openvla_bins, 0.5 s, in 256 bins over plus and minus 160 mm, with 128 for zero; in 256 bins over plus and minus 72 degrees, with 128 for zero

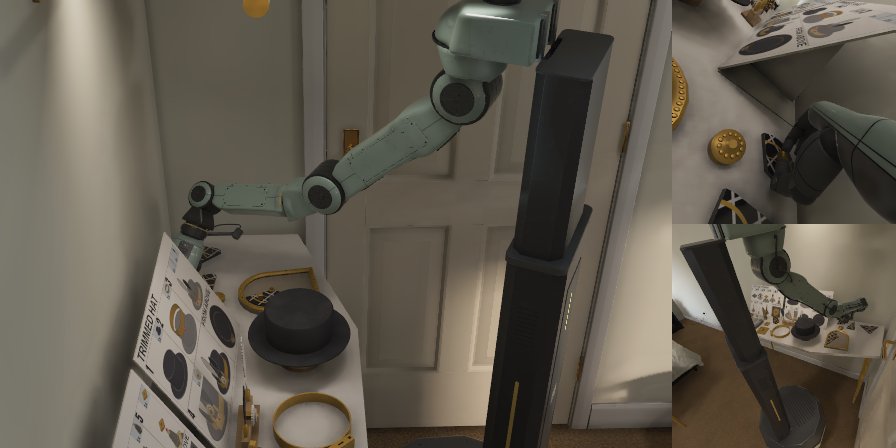R -381 189 2133, -26 82 51, -24 46 -86, 5, tips 22 36 128, 25 67 131, 8 52 89, -13 48 80. Base. Camera 1307, 0 -85 -53

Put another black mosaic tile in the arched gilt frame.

129 125 126 128 128 128 0 129 136 126 129 123 124 128 128 122 128 128 123 128 128 128
